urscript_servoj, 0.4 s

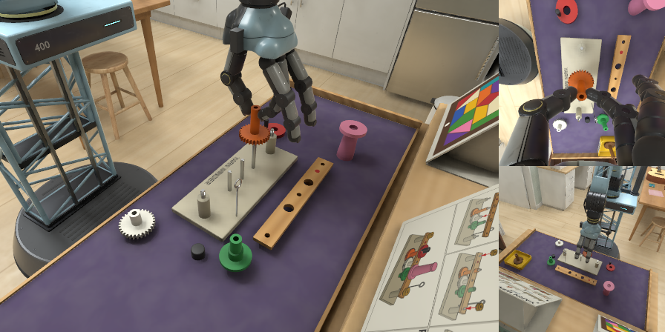R joints 5 29 6 107 -4 43 8, 700 -3 974, 3 0 -100, 100 -8 3, 11, tips 0 -19 175, 30 95 176, 0 15 177, -30 95 176. Torso joints 491. Camera 934 -463 1277, -35 67 -65, 87 49 4
servoj([0.0940, 0.5025, 0.1096, 1.8646, -0.0720, 0.7451, 0.1379])
rq_move(236)
set_thumb([0.000, -0.019, 0.175])
set_index([0.030, 0.095, 0.176])
set_middle([0.000, 0.015, 0.177])
set_ring([-0.030, 0.095, 0.176])
set_torso([0.491])

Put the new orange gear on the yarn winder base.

servoj([0.0931, 0.5065, 0.1133, 1.8639, -0.0683, 0.7407, 0.1375])
rq_move(255)
set_thumb([0.000, -0.009, 0.171])
set_middle([0.000, 0.000, 0.171])
